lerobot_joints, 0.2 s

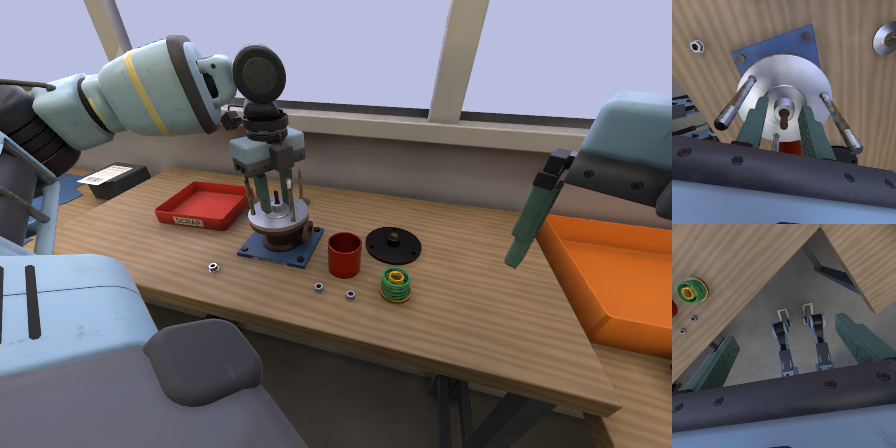R joints 153 9 -84 87 120 -101 82, 432 17 207, 0 0 -100, 0 -100 0, 110. L joints 3 105 45 109 107 -99 119, 425 447 100, -1 0 -100, 100 0 -1, 36. Torso joints 320. Camera 203 63 357, 57 58 -58, 71 -70 0
{"right_j1.pos": 152.8, "right_j2.pos": 9.1, "right_j3.pos": -84.4, "right_j4.pos": 87.0, "right_j5.pos": 119.6, "right_j6.pos": -100.9, "right_j7.pos": 82.2, "right_grip.pos": 100, "left_j1.pos": 2.6, "left_j2.pos": 104.6, "left_j3.pos": 45.2, "left_j4.pos": 109.1, "left_j5.pos": 106.7, "left_j6.pos": -99.4, "left_j7.pos": 119.4, "left_grip.pos": 32, "t1.pos": 320.2}

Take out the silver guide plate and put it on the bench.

{"right_j1.pos": 152.8, "right_j2.pos": 9.1, "right_j3.pos": -84.4, "right_j4.pos": 87.0, "right_j5.pos": 119.5, "right_j6.pos": -100.9, "right_j7.pos": 82.2, "right_grip.pos": 100, "left_j1.pos": 2.2, "left_j2.pos": 104.1, "left_j3.pos": 44.8, "left_j4.pos": 109.5, "left_j5.pos": 106.1, "left_j6.pos": -98.7, "left_j7.pos": 119.4, "left_grip.pos": 32, "t1.pos": 320.2}
